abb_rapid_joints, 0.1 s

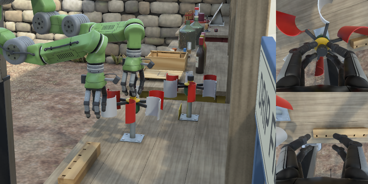R joints 6 -28 82 51 131 133 -145, 463 -236 189, 0 0 -100, 2 -100 0, 60, tips 18 -38 147, 18 38 147, -18 38 147, -18 -38 147. L joints -23 12 67 20 138 122 -127, 551 -4 205, -1 0 -100, -30 -95 0, 23, tips 18 20 147, 18 -20 146, -18 -20 147, -18 20 147. Torso joints 829. Base. Camera 929 -1780 718, -19 94 -27, 98 20 1
T_ROB_R: MoveAbsJ [5.6,-28.1,82.1,51.2,131.0,132.8,-145.4], vmax, fine, tool0;
T_ROB_R: g_MoveTo 59.5;
T_ROB_R: Set_thumb [18.4,-37.9,146.7];
T_ROB_R: Set_index [18.4,37.6,146.8];
T_ROB_R: Set_middle [-18.4,37.8,146.8];
T_ROB_R: Set_ring [-18.4,-37.9,146.7];
T_ROB_L: MoveAbsJ [-23.1,11.6,66.6,19.8,137.9,122.4,-126.7], vmax, fine, tool0;
T_ROB_L: g_MoveTo 23.5;
T_ROB_L: Set_thumb [18.4,19.9,146.6];
T_ROB_L: Set_index [18.4,-19.5,146.5];
T_ROB_L: Set_middle [-18.4,-20.3,146.7];
T_ROB_L: Set_ring [-18.4,19.7,146.7];
Set_torso [828.5];
Set_base [0.0,0.0,0.0];

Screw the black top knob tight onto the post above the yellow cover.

T_ROB_R: MoveAbsJ [5.6,-28.3,82.3,51.3,131.0,132.8,-145.5], vmax, fine, tool0;
T_ROB_R: g_MoveTo 60.1;
T_ROB_R: Set_thumb [18.4,-38.1,146.7];
T_ROB_R: Set_index [18.4,38.5,146.7];
T_ROB_R: Set_middle [-18.4,37.5,146.7];
T_ROB_R: Set_ring [-18.4,-38.3,146.7];
T_ROB_L: MoveAbsJ [-22.9,11.7,63.2,25.1,136.5,125.3,-101.0], vmax, fine, tool0;
T_ROB_L: g_MoveTo 22.0;
T_ROB_L: Set_thumb [18.6,19.5,146.1];
T_ROB_L: Set_index [18.4,-19.3,147.1];
T_ROB_L: Set_middle [-18.4,-20.2,147.2];
T_ROB_L: Set_ring [-18.4,18.7,146.6];
Set_base [-0.1,-0.2,0.0];
